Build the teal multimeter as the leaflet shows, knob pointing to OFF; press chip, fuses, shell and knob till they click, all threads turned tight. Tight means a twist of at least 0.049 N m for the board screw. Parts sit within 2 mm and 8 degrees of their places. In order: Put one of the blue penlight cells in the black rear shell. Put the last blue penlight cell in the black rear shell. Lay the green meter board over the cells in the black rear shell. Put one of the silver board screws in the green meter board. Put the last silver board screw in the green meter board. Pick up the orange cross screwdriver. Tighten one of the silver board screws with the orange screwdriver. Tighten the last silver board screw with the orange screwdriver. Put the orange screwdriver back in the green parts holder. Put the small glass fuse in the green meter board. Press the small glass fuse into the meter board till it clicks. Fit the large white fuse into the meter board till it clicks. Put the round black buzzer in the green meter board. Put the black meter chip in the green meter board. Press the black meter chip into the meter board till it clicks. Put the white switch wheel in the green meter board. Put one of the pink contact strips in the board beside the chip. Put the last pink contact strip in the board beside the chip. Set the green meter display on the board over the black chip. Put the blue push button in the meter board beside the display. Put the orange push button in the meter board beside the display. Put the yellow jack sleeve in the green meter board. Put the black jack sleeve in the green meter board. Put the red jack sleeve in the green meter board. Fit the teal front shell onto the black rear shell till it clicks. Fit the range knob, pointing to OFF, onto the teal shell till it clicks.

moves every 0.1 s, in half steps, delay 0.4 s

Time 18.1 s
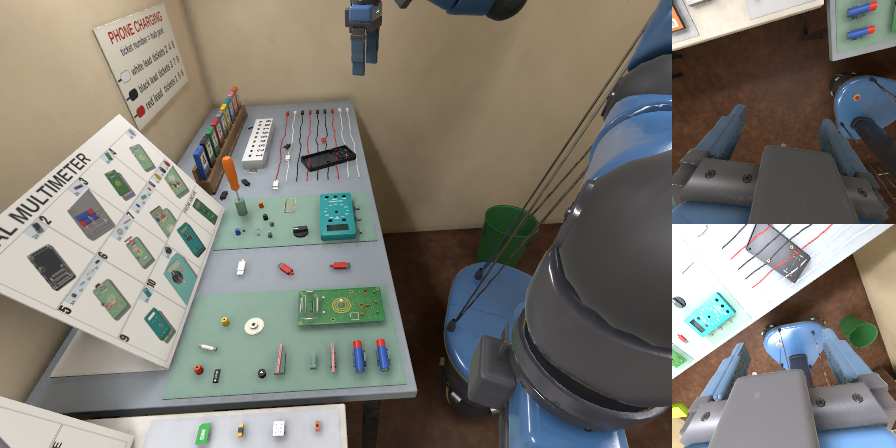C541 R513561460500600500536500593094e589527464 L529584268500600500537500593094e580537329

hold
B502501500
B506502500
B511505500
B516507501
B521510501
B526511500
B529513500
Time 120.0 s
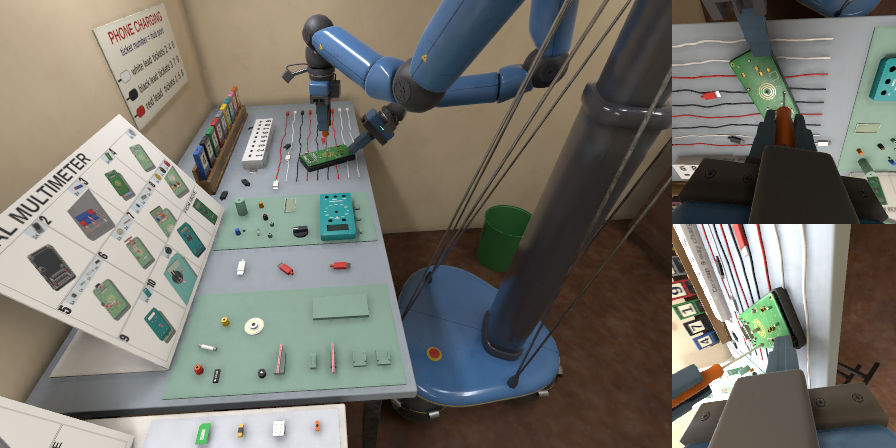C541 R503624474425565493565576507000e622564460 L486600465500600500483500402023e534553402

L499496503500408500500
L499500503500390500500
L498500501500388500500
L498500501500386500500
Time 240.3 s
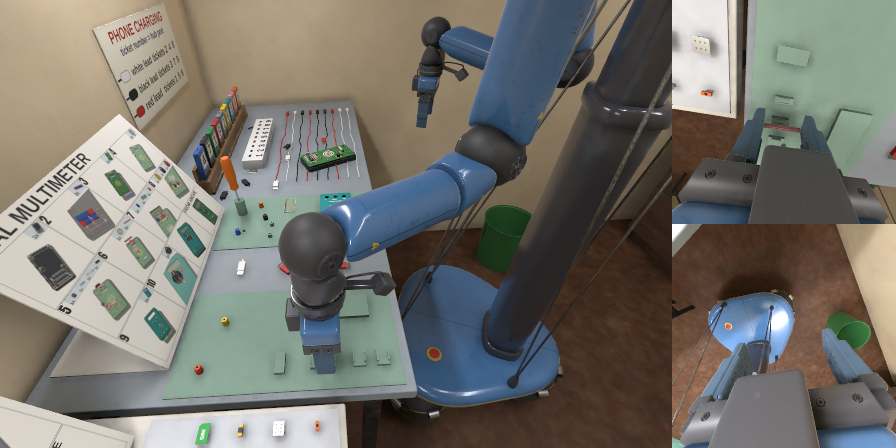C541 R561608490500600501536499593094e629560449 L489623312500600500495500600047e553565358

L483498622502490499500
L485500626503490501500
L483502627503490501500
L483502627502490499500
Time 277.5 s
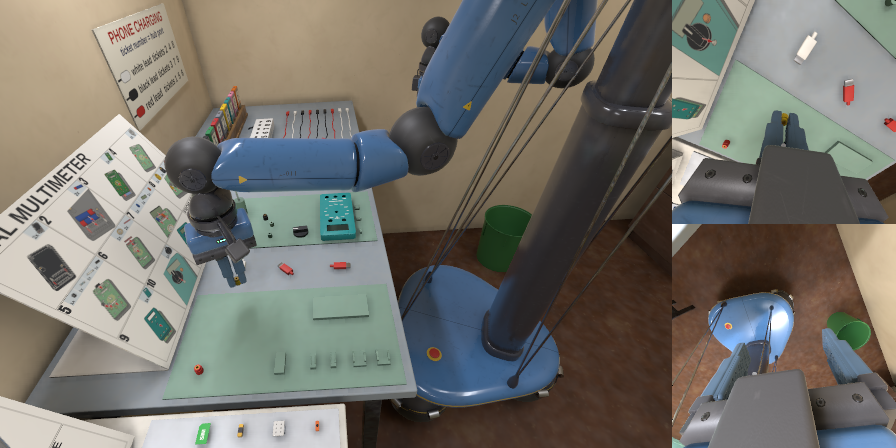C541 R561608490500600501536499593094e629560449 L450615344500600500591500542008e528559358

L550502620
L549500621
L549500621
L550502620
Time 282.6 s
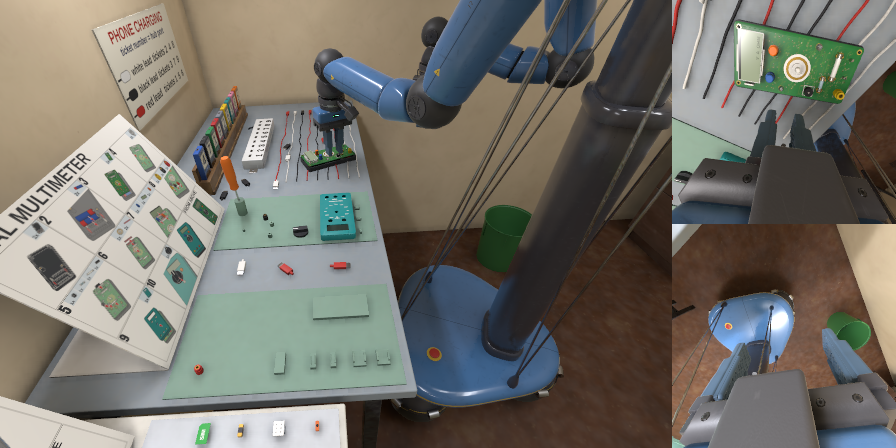C541 R561608490500600500536500593094e629560449 L490617456500600501591500542021e540558395

L428500404
L428500404
L429500406
L433502411498498501500
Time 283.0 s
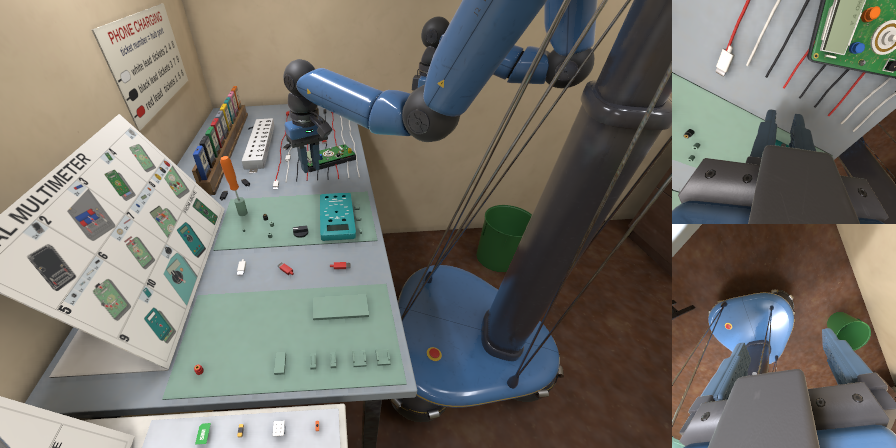C541 R561608490500600500536500593094e629560449 L474617435500600501591499542021e537560386

L444514424
L456524439
L472528461
L482524479
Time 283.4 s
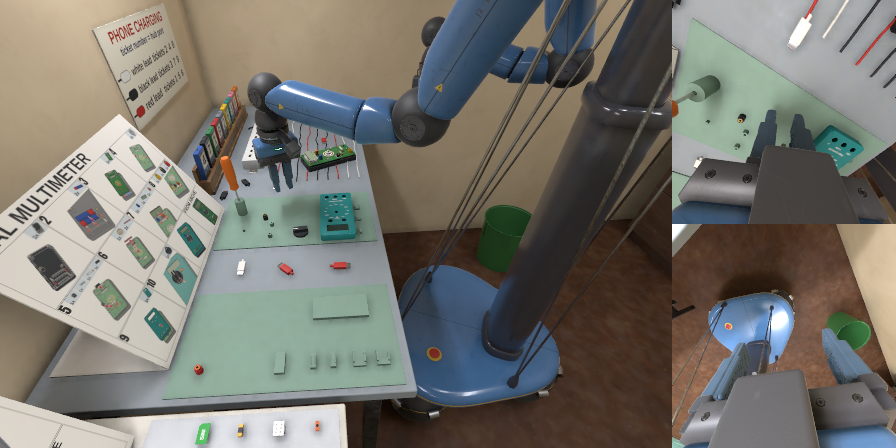C541 R561608490500600500536500593094e629560449 L458617414500600501591499542021e531559380

L493514492
hold
hold
hold
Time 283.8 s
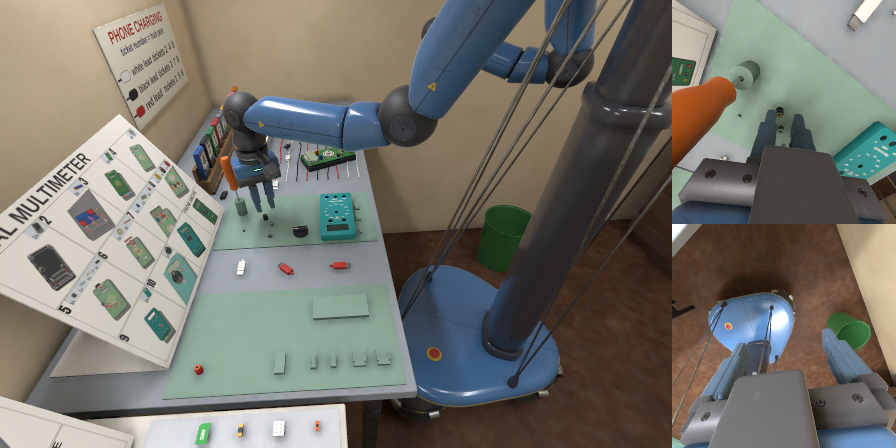C541 R561608490500600501536499593094e629560449 L449623402501600500591499542021e524557377

L499502498
L499508498
L502514499
L502516499
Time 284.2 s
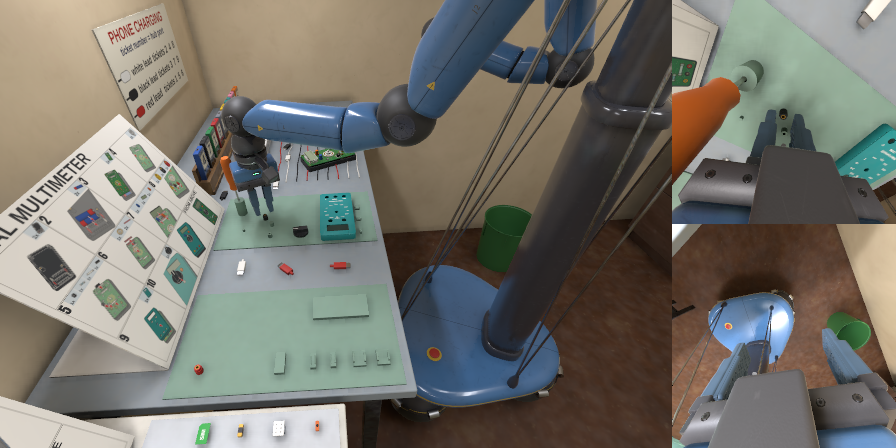C541 R561608490500600500536500593094e629560449 L449623402500600500591500542021e524557377

L500514500
L500508500
L500504500
hold
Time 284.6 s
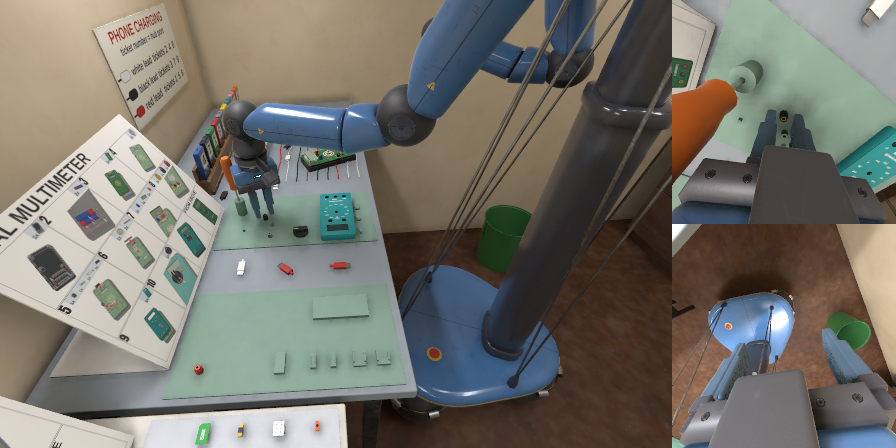C541 R561608490500600501536499593094e629560449 L449626402500600500591500542021e524557377

hold
L500498500500500500486
hold
hold
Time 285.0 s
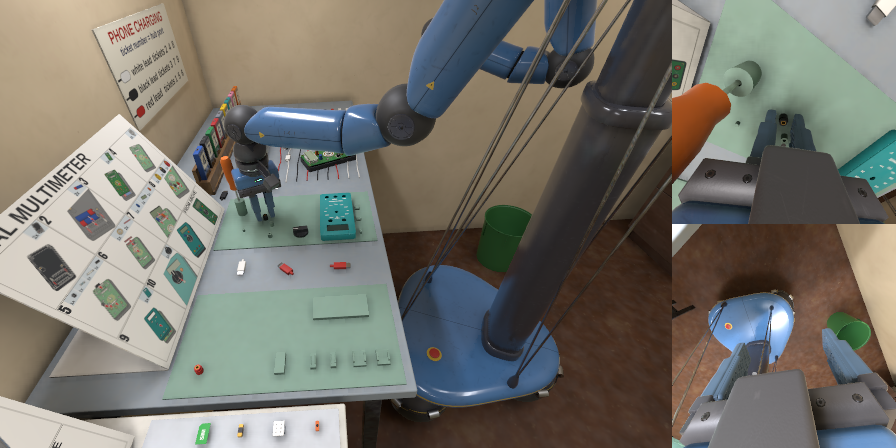C541 R561608490500600501536499593094e629560449 L449627402500600500591500542021e524557377

hold
hold
hold
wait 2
L503490501
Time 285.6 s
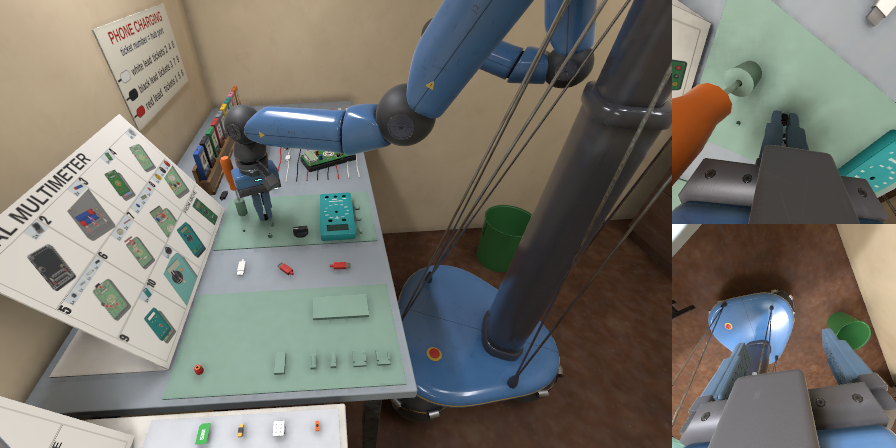C541 R561608490500600501536499593094e629560449 L449627402500600500591500542009e524557377

L505476507
L514458521
L526446538
L539452558
L552468577
L561484591
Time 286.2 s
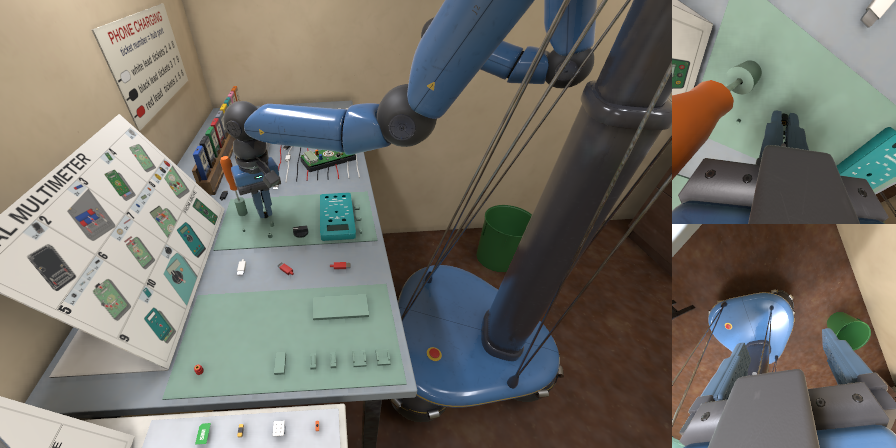C541 R561608490500600501536499593094e629560449 L449624402500600500591500542008e525557377

L566496598
L565500602
L567500602
L567500602
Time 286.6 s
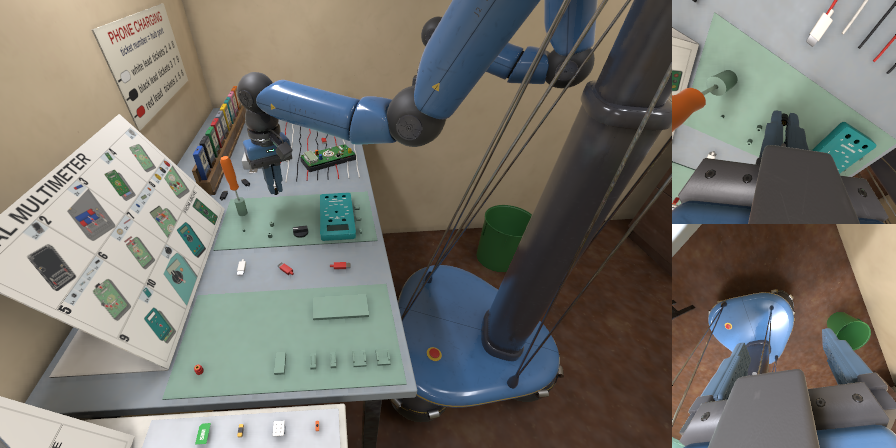C541 R561608490500600501536499593094e629560449 L457615414500600500591500542008e530558380

L567498600
L567498602
L567500602
L564500598
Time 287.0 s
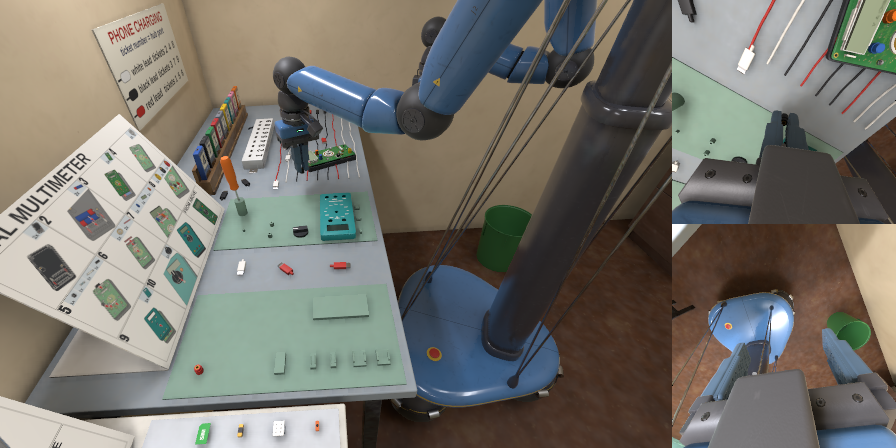C541 R561608490500600501536499593094e629560449 L474614439500600499591500542008e535558389

L560502593
L554510581
L543518563
L527524541
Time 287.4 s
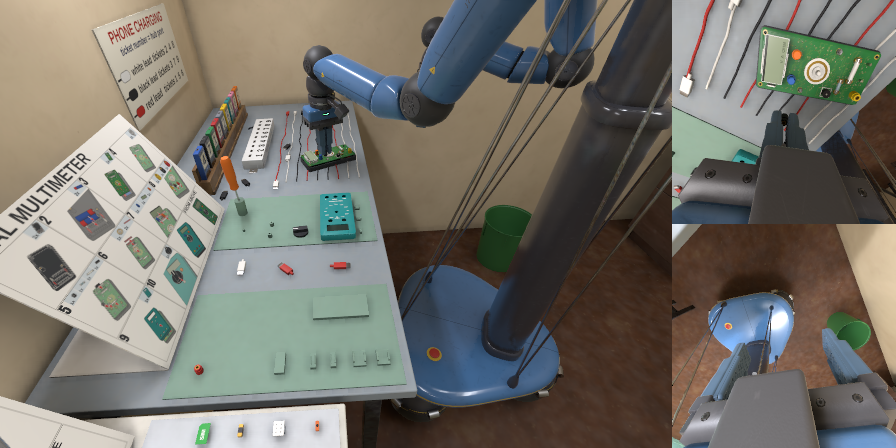C541 R561608490500600501536499593094e629560449 L487614459500600499591500542008e537556397

L514522523
L505512509
hold
hold
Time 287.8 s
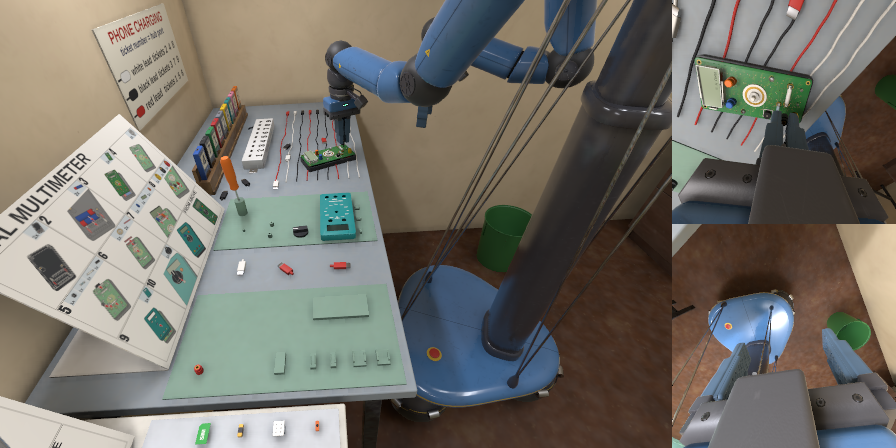C541 R561608490500600501536499593094e629560449 L499617477500600499591500542008e538551408

hold
L502502499
L502506499
L500508500
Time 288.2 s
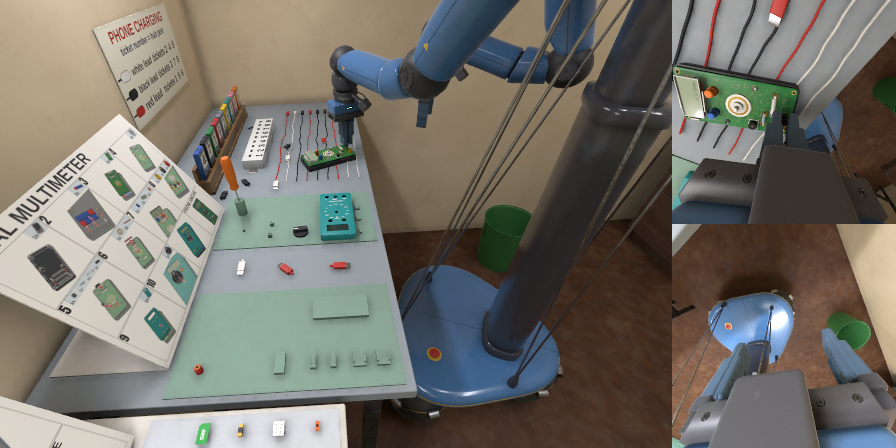C541 R561608490500600501536499593094e629560449 L501620480500600500591500542008e538550410

L500510500
L500512500
L500510500
L500506500
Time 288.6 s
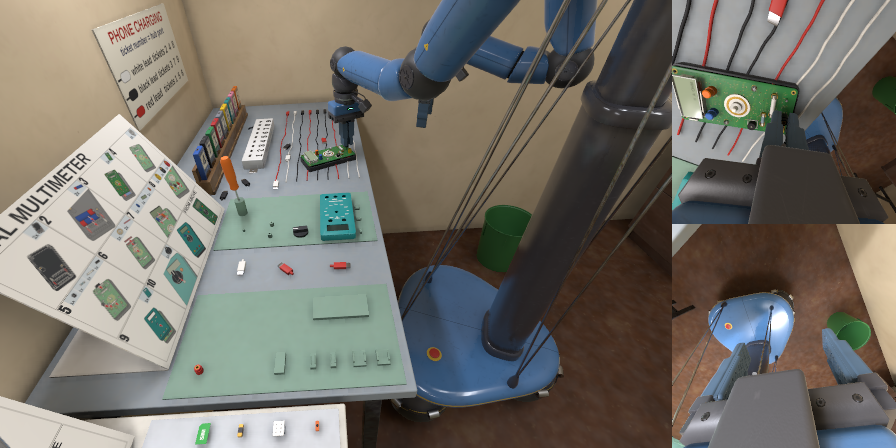C541 R561608490500600500536500593094e629560449 L501621480500600500591500542008e538550410

hold
hold
L500500500500500500504
hold
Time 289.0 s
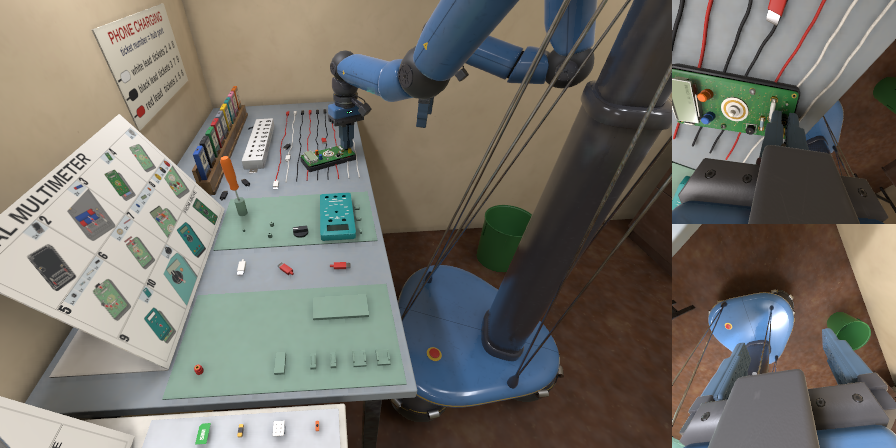C541 R561608490500600501536499593094e629560449 L501623480500600500591500542008e538550411

hold
hold
L500500500
hold
hold
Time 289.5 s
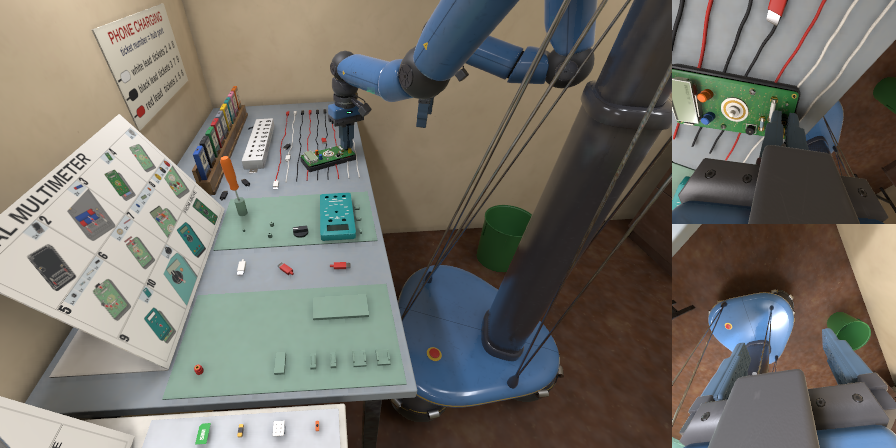C541 R561608490500600501536500593094e629560449 L501623480500600500591500542012e538550411

L499488496
L496476489500500500509
L489470470
L482470447
L473482423
L466494402
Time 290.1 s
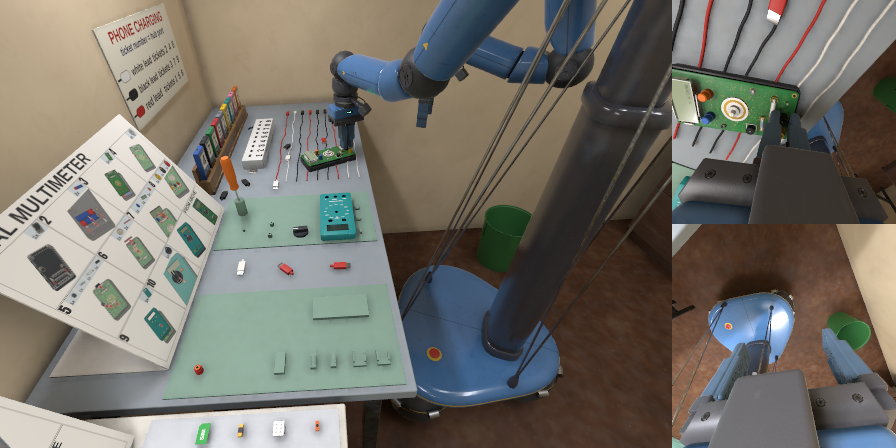C541 R561608490500600500536500593094e629560449 L501622480500600500591500542012e538550410

L459500389
L457502382
L457502382
L457500382
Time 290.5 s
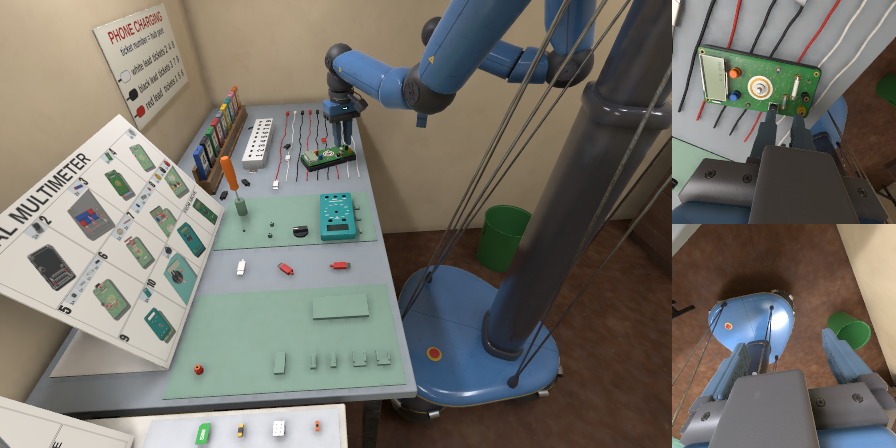C541 R561608490500600500536500593094e629560449 L496616466500600500591500542021e540557397

L457500382
L458502381
L456502380
L456500380
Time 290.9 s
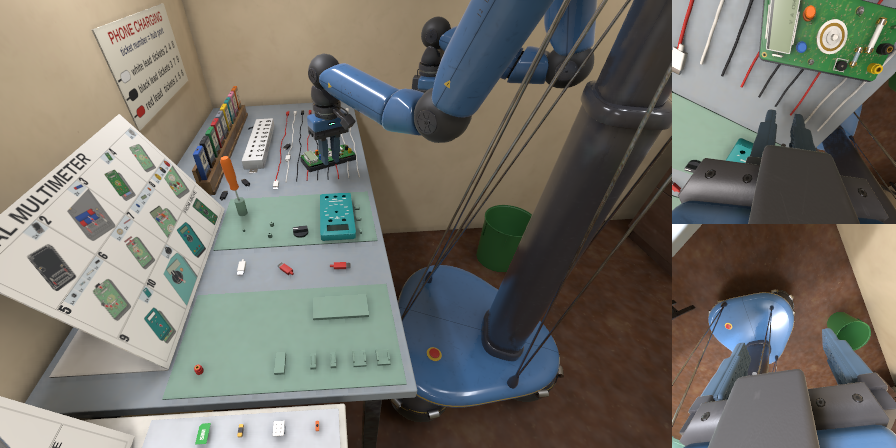C541 R561608490500600500536500593094e629560449 L486616440500600501591499542021e543562382

L457500382
L456500380
L456500380
L457500382
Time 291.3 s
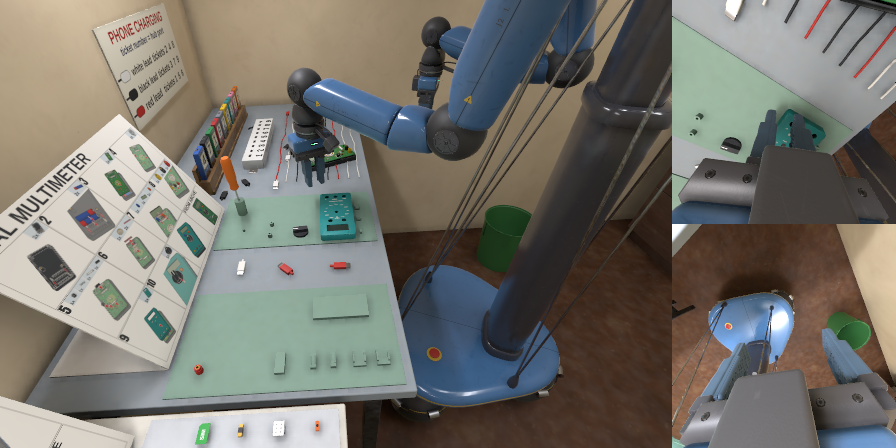C541 R561608490500600500536500593094e629560449 L477616414500600501591499542021e546564373

L454500380
L454500380
L456500380
L456500380
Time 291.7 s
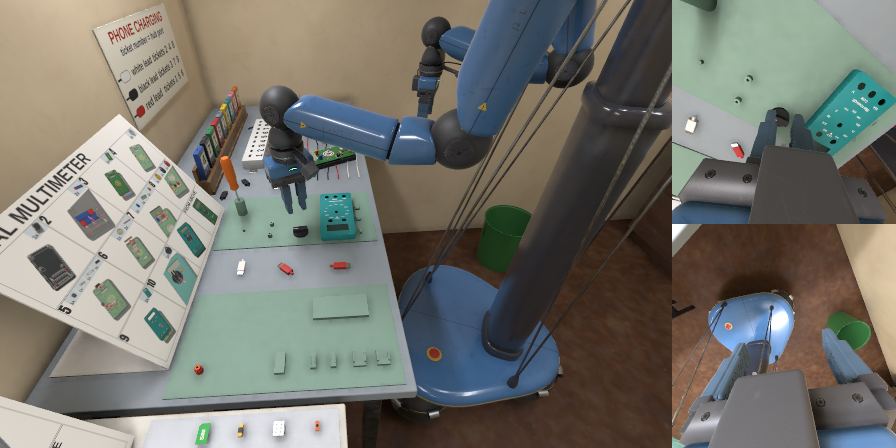C541 R561608490500600500536500593094e629560449 L469616391500600501591499542021e545564369

L453500379
L453500379
L454498380
L454498380
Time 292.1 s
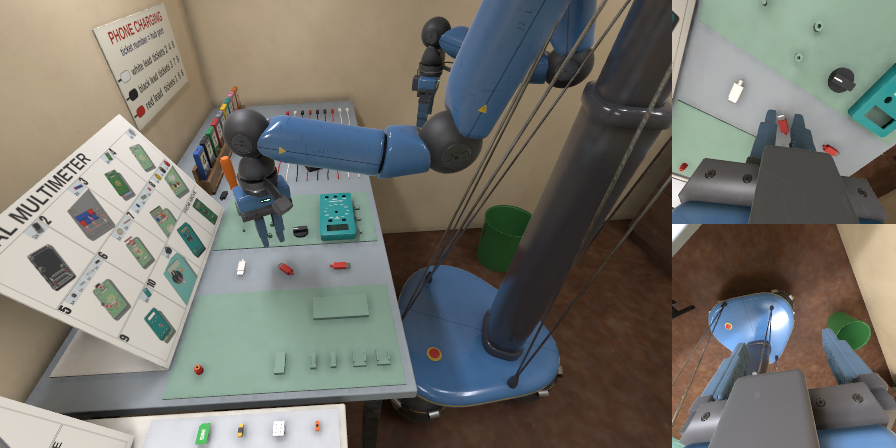C541 R561608490500600500536500593094e629560449 L459616365500600501591499542021e539563364

L457500382
L458502385
L464510402
L471522423
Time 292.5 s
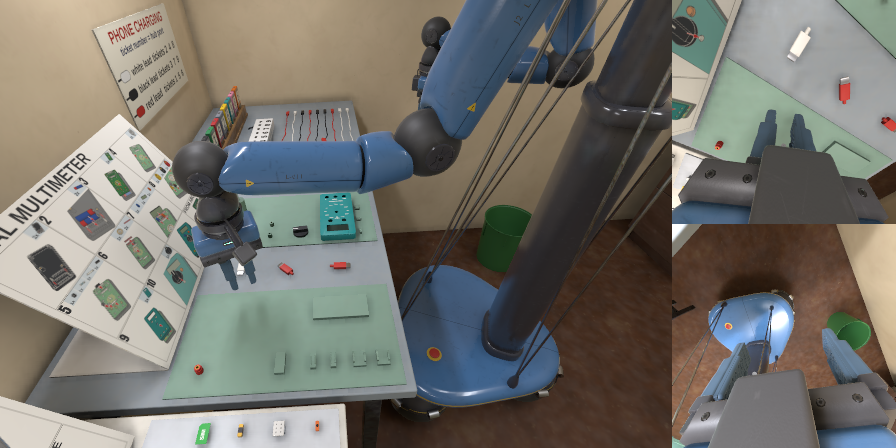C541 R561608490500600500536500593094e629560449 L450617339500600501591499542021e527559356

L480528450
L488524470
L493514487
hold
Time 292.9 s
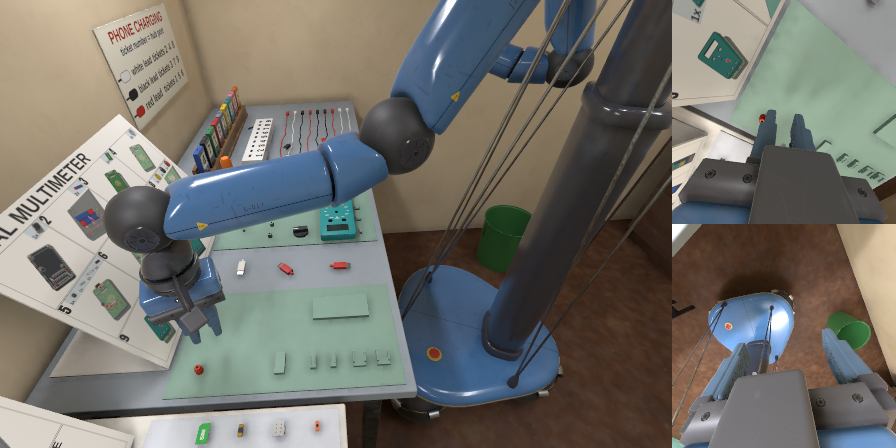C541 R561608490500600500536500593094e629560449 L440619312501600501591499542021e511547342

hold
hold
hold
L500502500
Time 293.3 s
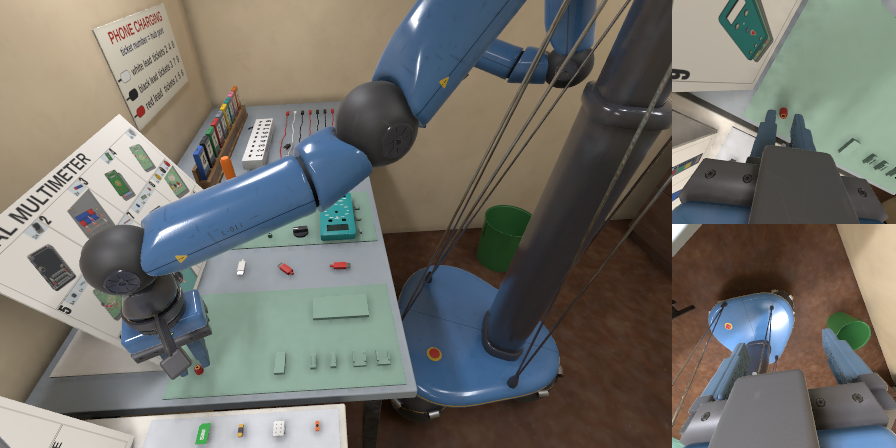C541 R561608490500600501536499593094e629560449 L438623307500600500591499542021e508543339

L500508500
L499512498
L500516500
L502514499
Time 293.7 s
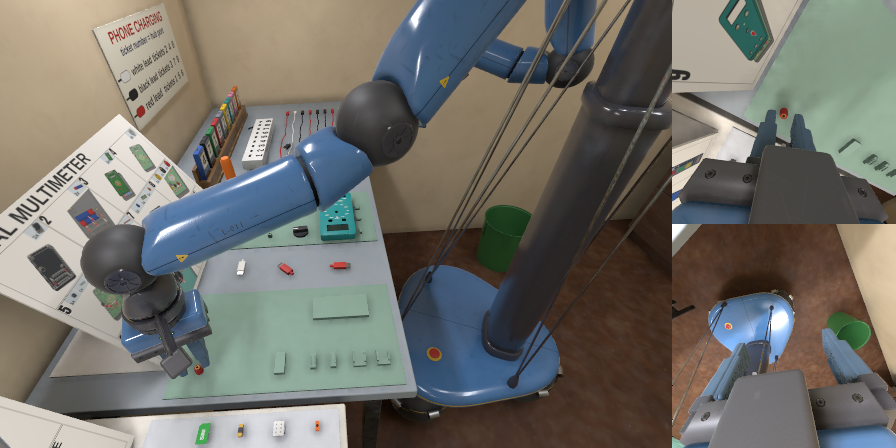C541 R561608490500600501536499593094e629560449 L438623307500600500591500542021e508543339

L500510500
hold
hold
hold
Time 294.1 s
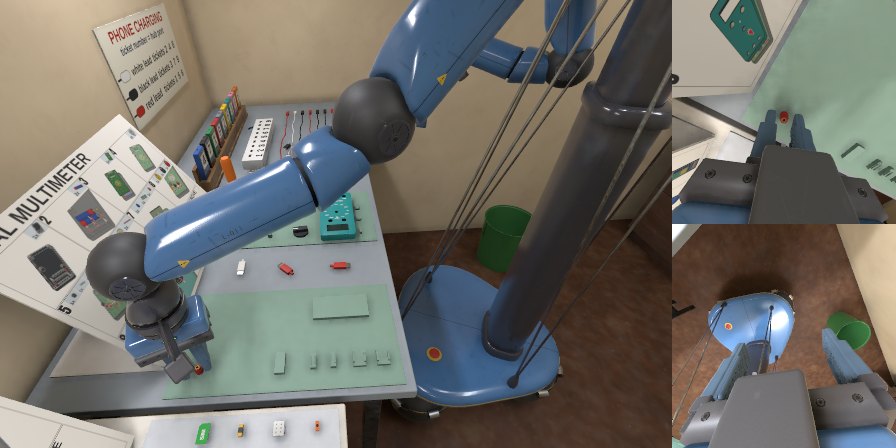C541 R561608490500600501536499593094e629560449 L438627307500600500591500542021e507542339

L500498500500500500486
hold
L500500500
hold
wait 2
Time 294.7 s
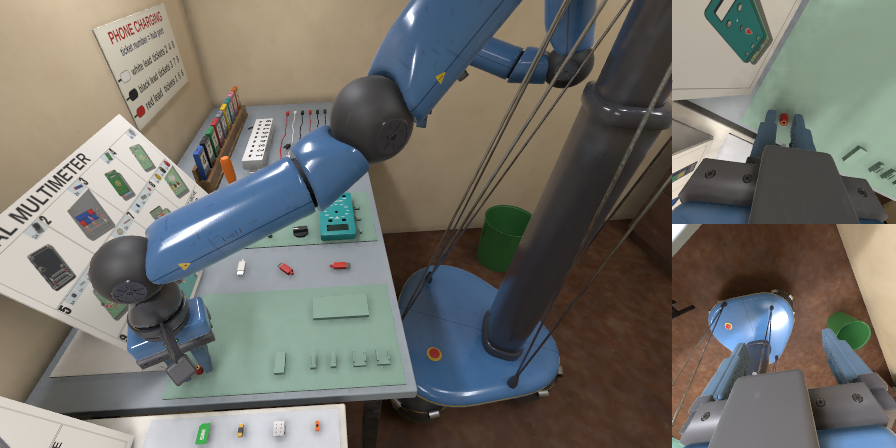C541 R561608490500600501536499593094e629560449 L438627307500600500591500542021e506542338

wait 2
L501486504
L503472509
L510456528
L517444549
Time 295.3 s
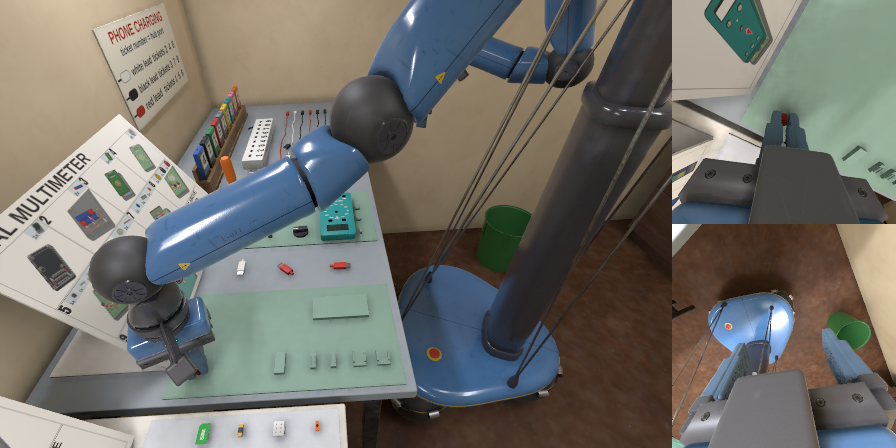C541 R561608490500600501536499593094e629560449 L438627307500600500591500542009e506542338

L527454577
L535472600
L540490613
L542498619
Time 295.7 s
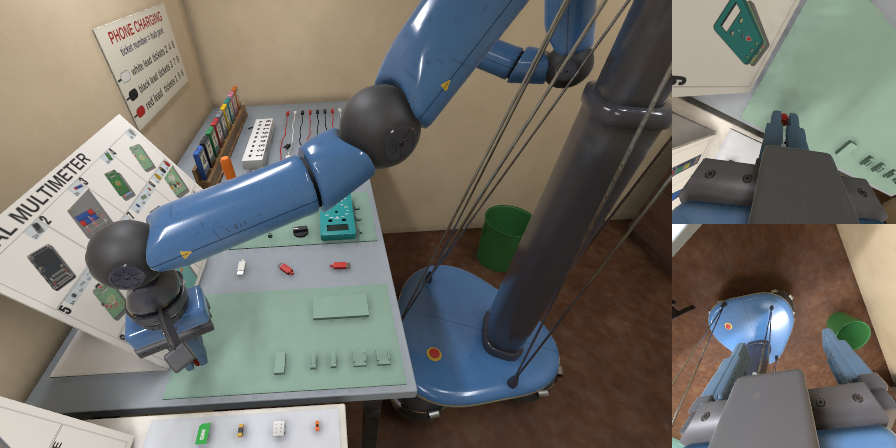C541 R561608490500600501536499593094e629560449 L439621310500600500591500542009e510546341

L543502623
L543502625
L543502625
L543502623
